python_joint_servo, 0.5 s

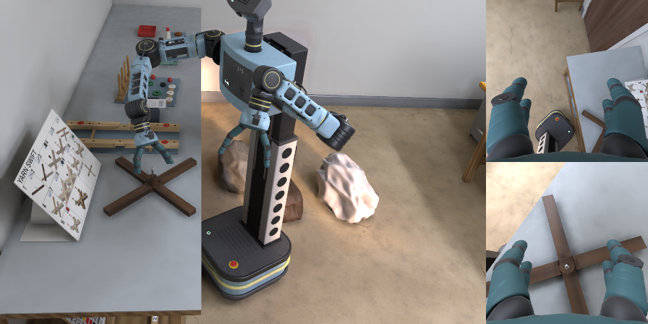R joints 81 31 -101 90 -75 44 -130, 486 24 117, 1 60 -80, 100 -1 0, 112, tips 19 -66 131, 19 66 131, -19 66 131, -19 -66 131. L joints 130 91 -89 114 -97 110 -23, 402 471 435, 42 24 -88, 73 -67 16, 112, tips 19 66 131, 19 -66 131, -19 -66 131, -19 66 131. Torso joints 754. Base. Camera 1015 1272 1196, -48 -63 -61, -83 56 7
right.servo_j([1.414, 0.533, -1.759, 1.574, -1.303, 0.765, -2.275])
right.gripper.move(0.112)
right.move_thumb(0.019, -0.066, 0.131)
right.move_index(0.019, 0.066, 0.131)
right.move_middle(-0.019, 0.066, 0.131)
right.move_ring(-0.019, -0.066, 0.131)
left.servo_j([2.265, 1.585, -1.546, 1.992, -1.697, 1.914, -0.404])
left.gripper.move(0.112)
left.move_thumb(0.019, 0.066, 0.131)
left.move_index(0.019, -0.066, 0.131)
left.move_middle(-0.019, -0.066, 0.131)
left.move_ring(-0.019, 0.066, 0.131)
torso.move(0.754)
base.move(0.000, 0.000, 0.000)

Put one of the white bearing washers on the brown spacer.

right.servo_j([1.551, 0.862, -1.902, 1.935, -1.456, 0.741, -1.935])
right.gripper.move(0.072)
right.move_thumb(0.019, -0.043, 0.129)
right.move_index(0.019, 0.043, 0.128)
right.move_middle(-0.019, 0.044, 0.130)
right.move_ring(-0.019, -0.043, 0.129)
